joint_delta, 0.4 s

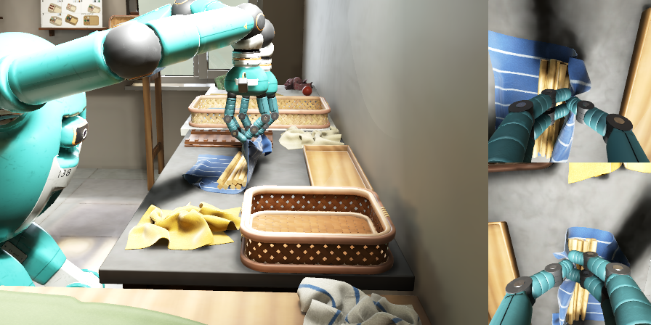R joints 129 56 -78 85 104 -96 -121, 565 -116 122, 0 0 -100, -100 1 0, 0, tips 0 -4 142, 12 6 146, -12 1 143. L joints 143 47 -105 77 -61 80 52, 587 73 91, 0 0 -100, 100 -1 0, 0, tips 0 5 143, 12 -6 145, -12 -7 145. Torso joints 328. Base. Camera 609 -1269 391, -4 96 -27, 100 4 0

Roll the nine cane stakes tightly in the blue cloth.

R511507499510510495507500t500509495i500490495m500495497 L510507503510503507506500t500490495i500509495m500511495 B500500500
